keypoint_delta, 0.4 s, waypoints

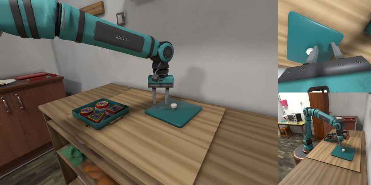R 89 262 594, 0 100 0, -99 0 15, 44. Base. Camera 340, -2 34 94, 100 5 0

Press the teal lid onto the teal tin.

R566501512502501500502501500 B500500500
